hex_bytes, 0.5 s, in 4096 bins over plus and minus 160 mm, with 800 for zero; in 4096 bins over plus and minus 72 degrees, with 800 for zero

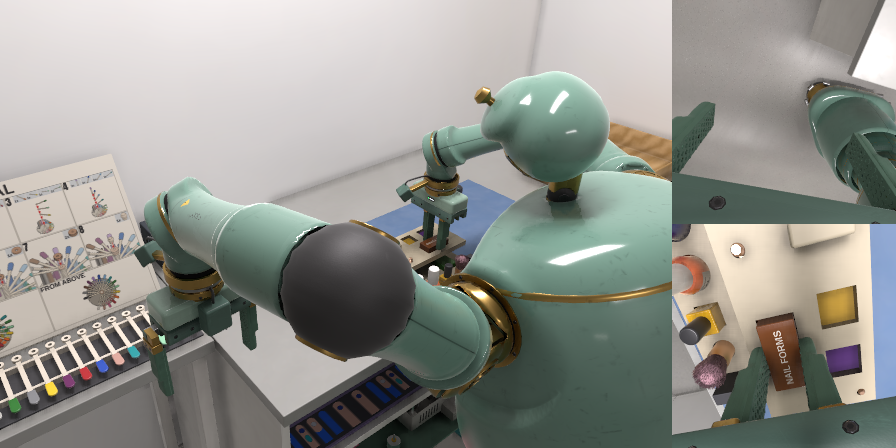R 208 657 1026, 0 100 1, -62 -1 78, 26. L -161 528 540, 0 100 0, 75 0 66, 110. Base. Camera 745, 0 52 86, 100 0 0

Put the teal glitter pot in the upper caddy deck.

7F97FE770800800800A91800800800800800800000800800800
